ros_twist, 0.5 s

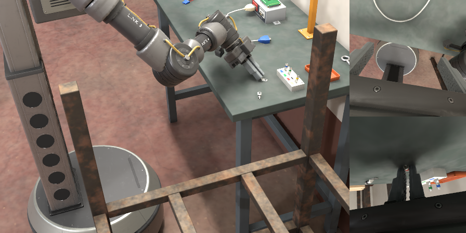R 598 -287 17, 48 -52 -71, 74 67 0, 7. L 527 -16 233, 0 0 -100, 0 -100 0, 110. Camera 1 -1523 953, 19 76 -63, 95 -30 -7

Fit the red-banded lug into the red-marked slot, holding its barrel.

right_twist: {linear: {x: 0.012, y: -0.012, z: 0.074}, angular: {x: 0.60, y: -0.49, z: -0.52}}
right_gripper: {position: 0.000}
left_twist: {linear: {x: 0.000, y: 0.000, z: 0.000}, angular: {x: 0.00, y: 0.00, z: 0.00}}
left_gripper: {position: 0.110}
